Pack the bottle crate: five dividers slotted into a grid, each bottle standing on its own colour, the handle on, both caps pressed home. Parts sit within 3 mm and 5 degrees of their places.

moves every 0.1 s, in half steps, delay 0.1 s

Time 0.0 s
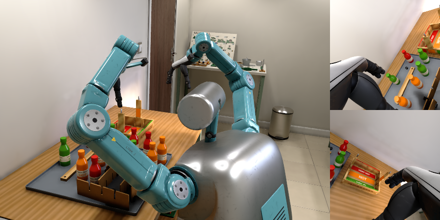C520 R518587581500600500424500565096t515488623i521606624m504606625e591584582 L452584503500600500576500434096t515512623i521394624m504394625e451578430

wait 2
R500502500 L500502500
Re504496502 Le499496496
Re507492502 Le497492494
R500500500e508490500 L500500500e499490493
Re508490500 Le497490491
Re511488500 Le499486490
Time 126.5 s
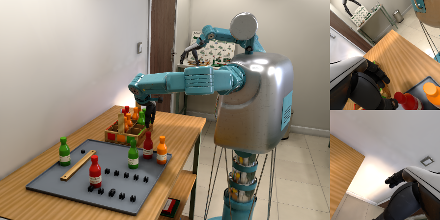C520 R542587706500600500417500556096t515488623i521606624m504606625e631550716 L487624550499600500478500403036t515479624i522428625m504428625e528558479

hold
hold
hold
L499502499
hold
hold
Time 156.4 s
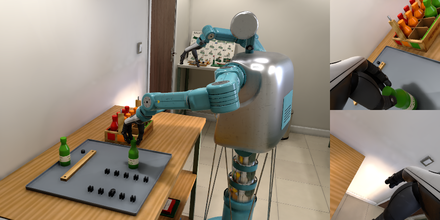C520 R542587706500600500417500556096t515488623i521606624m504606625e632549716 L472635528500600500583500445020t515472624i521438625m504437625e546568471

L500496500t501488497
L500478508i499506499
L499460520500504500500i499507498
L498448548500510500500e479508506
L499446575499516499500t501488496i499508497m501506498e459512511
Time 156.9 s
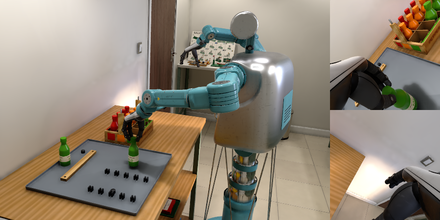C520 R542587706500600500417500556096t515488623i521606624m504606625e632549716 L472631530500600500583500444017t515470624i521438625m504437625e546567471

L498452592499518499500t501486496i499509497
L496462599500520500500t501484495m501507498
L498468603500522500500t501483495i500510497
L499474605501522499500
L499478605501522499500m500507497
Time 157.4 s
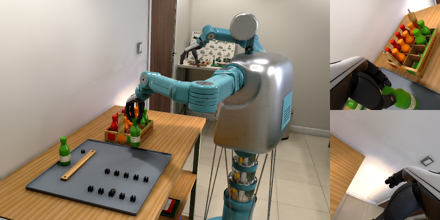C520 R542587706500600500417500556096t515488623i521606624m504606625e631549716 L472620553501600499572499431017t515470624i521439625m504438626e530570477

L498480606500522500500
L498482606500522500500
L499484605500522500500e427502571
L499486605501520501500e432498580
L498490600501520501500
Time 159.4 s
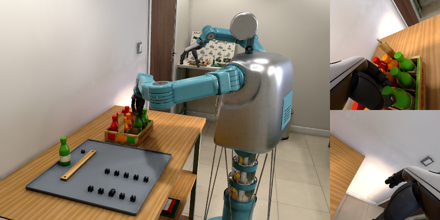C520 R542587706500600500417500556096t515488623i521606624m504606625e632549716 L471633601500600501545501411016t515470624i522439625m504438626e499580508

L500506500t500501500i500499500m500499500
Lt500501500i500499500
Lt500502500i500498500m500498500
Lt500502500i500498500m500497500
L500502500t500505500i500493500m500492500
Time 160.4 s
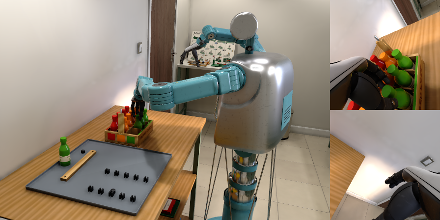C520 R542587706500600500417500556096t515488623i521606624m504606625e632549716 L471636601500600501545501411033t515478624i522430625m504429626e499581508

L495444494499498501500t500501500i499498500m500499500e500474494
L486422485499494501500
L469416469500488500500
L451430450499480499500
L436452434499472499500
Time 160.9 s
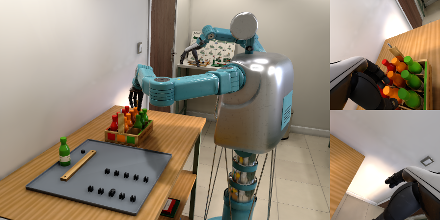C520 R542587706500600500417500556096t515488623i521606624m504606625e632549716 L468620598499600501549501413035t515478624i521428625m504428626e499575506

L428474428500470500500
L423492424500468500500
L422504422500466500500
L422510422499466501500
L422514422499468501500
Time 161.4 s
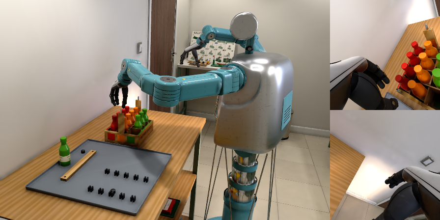C520 R542587706500600500417500556096t515488623i521606624m504606625e632549716 L449614579500600501571500430035t515478624i521428625m504428626e504573499

L423516424499468501500
L423518424499468501500e500496500
L423516424499468501500
L422514425500468500500
L423518424500468500500
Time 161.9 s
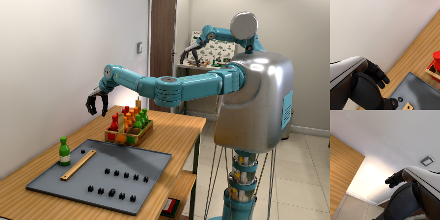C520 R542587706500600500417500556096t515488623i521606624m504606625e632549716 L428618558500600500589500454035t515478624i521428625m504428626e504573499

L422516425499468501500
L422516425499466501500
L423516427499466501500
L432514432499470501500
L444512446499476501500
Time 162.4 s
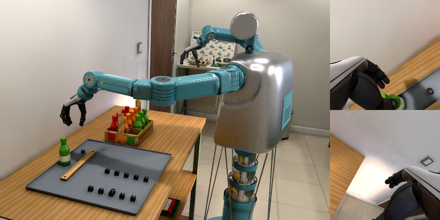C520 R542587706500600500417500556096t515488623i521606624m504606625e632549716 L406623536501600500599499485035t515478624i521428625m504428626e497576510

L462508465500486503500
L482502487500494503500
hold
hold
L499500501
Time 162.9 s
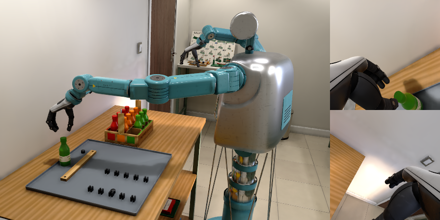C520 R542587706500600500417500556096t515488623i521606624m504606625e632549716 L400624529500600500600500495035t515478624i521428625m504428626e495576516

hold
hold
L501522501
L501546501t500497500i500502500m500504500
L501556501t500495500i500504500m500506500
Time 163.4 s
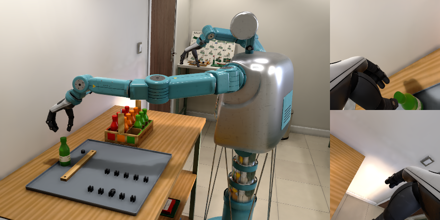C520 R542587706500600500417500556096t515488623i521606624m504606625e632549716 L400626529500600500600500495035t515478624i521428625m504428626e495577516

L500550500
L500530500t500496500i500504500m500506499
Lt500496500i500504500m500506500
L501502499t500496500i500504500m500505500
Lt500496500i500504500m500505500
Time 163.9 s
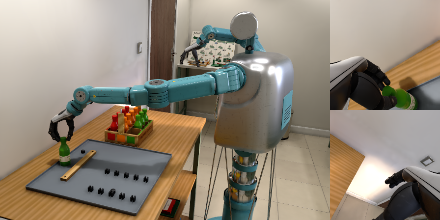C520 R542587706500600500417500556096t515488623i521606624m504606625e632549716 L400635530500600500600500494023t515473624i521433625m504436625e495581517

Lt500501500i500504500m500500499
Li500504500
Li500505500
Lt500494499i500501500m501503500
Lt501487497i500504498m501505499
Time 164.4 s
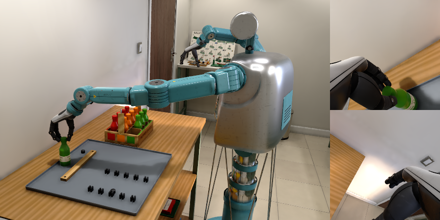C520 R542587706500600500417500556096t515488623i521606624m504606625e632549716 L400636530500600500600500494021t515473625i521438626m504437625e495581517

Lt501484496i500505498m500505499
Li500507497m500505498
Lm500506498
L500488500
L499466501e499478496
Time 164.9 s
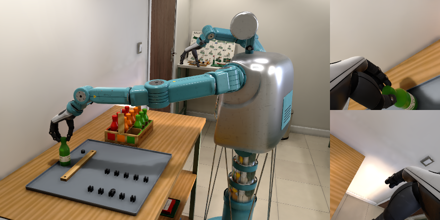C520 R542587706500600500417500556096t515488623i521606624m504606625e632549716 L400636529500600500600500494017t516470624i521438625m504438625e495581516

L505438506499502501500
L515414513499506501500i499507498
L529406525500512500500t501484495i499509497m501507497
L543412537501520499500t501483495i499510497m501508497
L556424549501526499500t501482495
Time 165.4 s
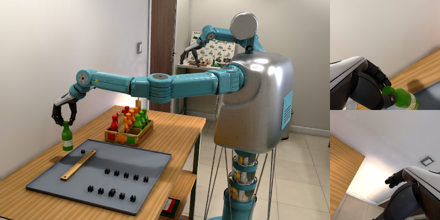C520 R542587706500600500417500556096t515488623i521606624m504606625e632549716 L405615534500600500599500486017t516470624i521438625m504438626e498573508

L563432556500528500500
L569440562499530499500
L573448563500532497500
L575456566501534499500
L575458566501536499500
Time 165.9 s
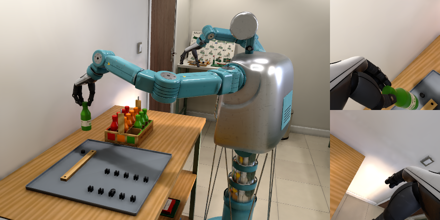C520 R542587706500600500417500556096t515488623i521606624m504606625e632549716 L422601548499600499593500462017t516470624i521438625m504438626e502570501

L577460568500536497500e506490492
L575460569500534497500e503484494
L575462569501534499500
L577462568501536499500
L577466568501536499500
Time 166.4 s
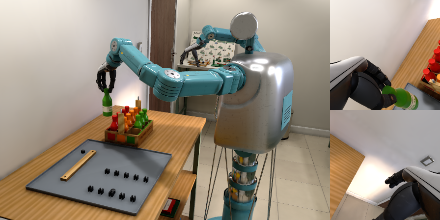C520 R542587706500600500417500556096t515488623i521606624m504606625e632549716 L442591566499600499577500436017t516470624i521438625m504438626e504567499

L578470569500536497500
L580482571500536497500
L580500571501536499500m500509496
L567530560501530499500
L547566541501522499500
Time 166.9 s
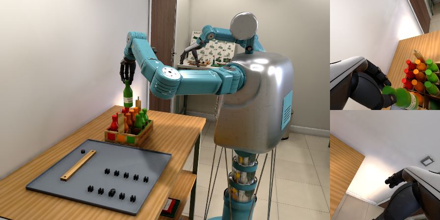C520 R542587706500600500417500556096t515488623i521606624m504606625e632549716 L462587584499600500552500415017t516470624i521438625m504438626e502566502

L526592522500512500500
L510602507
L503594500
L501576499501500499500
L500550500
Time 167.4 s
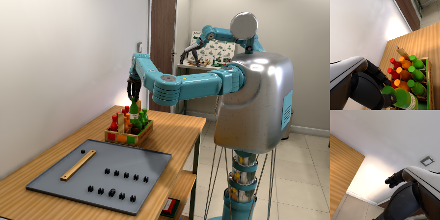C520 R542587706500600500417500556096t515488623i521606624m504606625e632549716 L467612588500600500545500411017t516470624i521438625m504438625e504573500

L500522500
hold
hold
L500516500497500500500e499496501
L500534500
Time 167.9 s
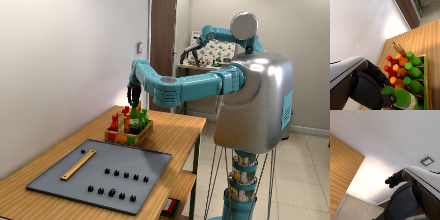C520 R542587706500600500417500556096t515488623i521606624m504606625e632549716 L467615588500600500545500411017t516470624i521438625m504438625e504574499

L500548500499500501500
L501558499
L500562500
L500560500
L500546500
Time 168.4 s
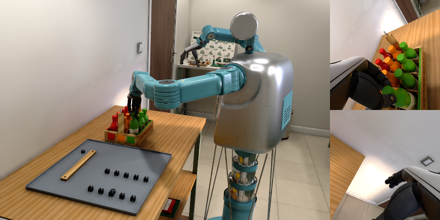C520 R542587706500600500417500556096t515488623i521606624m504606625e632549716 L467630588500600498545499411017t516470624i521438625m504438625e504576500

L500532500t500487496i500507498m500507497
L501518499t500495499i500502499m500502499
L500506500t500501500i500499500m500499500
Lt500501500m500498500
Lt500502500i500498500m500498500
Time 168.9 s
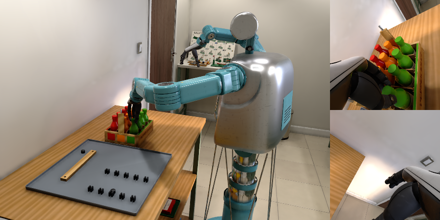C520 R542587706500600500417500556096t515488623i521606624m504606625e632549716 L467635588499600499545499411019t516471625i521437625m504437625e504578500

Lt500502500i500497500m500497500
Lt500505500i500494500m500493500
Lt500505500i500494500
hold
hold
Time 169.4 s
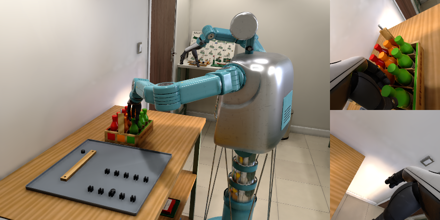C520 R542587706500600500417500556096t515488623i521606624m504606625e632549716 L467636588499600498545499411031t516477625i521431625m504430625e504578500

L500482500t499500500
L499460499t499502500i500498501m501498500
L496432496500498500500i500497501m501497500
L490414490500496500500t500502500i500498500
L477412472500490500500
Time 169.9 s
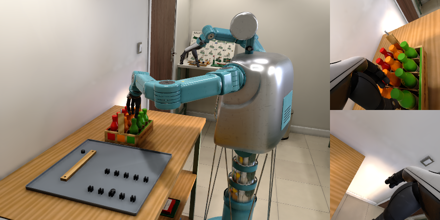C520 R542587706500600500417500556096t515488623i521606624m504606625e632549716 L467625587499600498546499411036t515479625i521427626m504427625e504576499

L461426455500482500500
L447456437500476500500
L437486427500472500500
L433512423500470500500
L435530424500470500500
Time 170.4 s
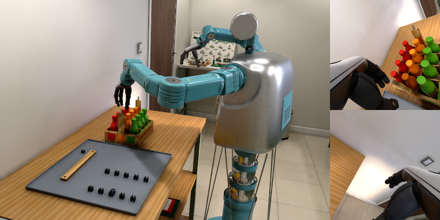C520 R542587706500600500417500556096t515488623i521606624m504606625e632549716 L454613573500600499563499422038t515479625i521427625m504427625e508573495

L437540427500470500500
L437544427500470500500
L439546428500470500500
L439548428500472500500
L439548428500472503500
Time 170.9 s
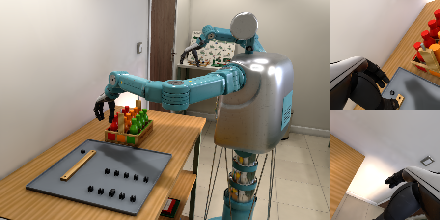C520 R542587706500600500417500556096t515488623i521606624m504606625e632549716 L437624553501600499581499442038t515479625i521427625m504427625e511574491

L440548430500472503500e494502505
L442552431499472501500
L443556433500474500500
L447566437501476501500
L454570447500478503500
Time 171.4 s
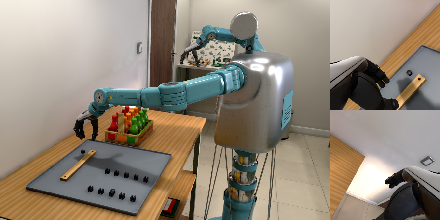C520 R542587706500600500417500556096t515488623i521606624m504606625e632549716 L422638535501600500593499464038t515479625i521427625m504427625e508576494

L469566464499484501500
L481554480499492501500
L492532491
hold
hold
